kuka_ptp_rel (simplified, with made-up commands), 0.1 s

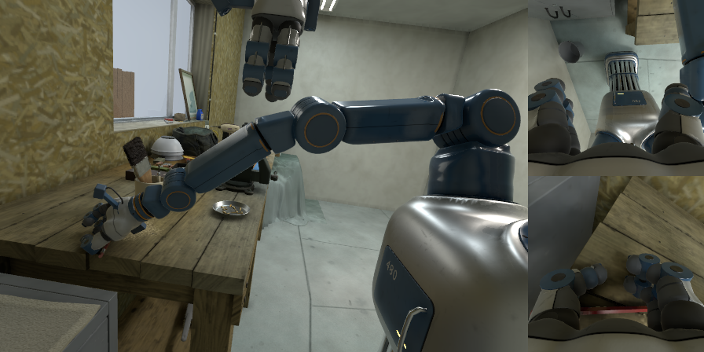R joints -10 95 -30 39 -12 -7 92, 797 -82 19, 83 9 -55, 29 -91 30, 20, tips 0 -22 108, 15 20 110, -15 21 109. L joints -25 24 -2 95 -19 70 122, 444 59 356, 0 0 -100, 0 -100 0, 115, tips 0 72 116, 15 -71 117, -15 -71 117. Torso joints 317. Camera 422 424 325, 4 -97 -24, -99 -7 13

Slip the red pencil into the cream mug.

R: PTP_REL {A1 0.01, A2 -0.19, A3 0.14, A4 0.13, A5 -0.12, A6 0.03, A7 -0.05}
R: GRIP(20.1)
